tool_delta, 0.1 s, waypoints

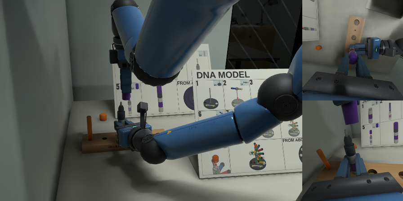R -85 399 817, -46 14 88, 89 0 46, 20. L -71 273 821, 0 100 0, 19 0 -98, 24. Base. Camera 469, 1 36 93, 100 -2 0

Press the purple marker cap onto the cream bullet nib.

R500501500499500501490 L486499502501500502477 B500500500
